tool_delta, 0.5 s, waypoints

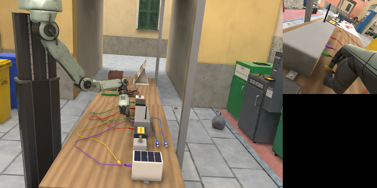R -56 664 1572, 18 98 -5, -5 -4 -100, 2, tips 24 40 128, 25 67 130, 8 55 74, -14 53 66. Base. Camera 697, 2 29 96, 100 -7 0

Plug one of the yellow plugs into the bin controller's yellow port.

R523500502501494497498t502509496i502492495m500500501r501499500 B500500500
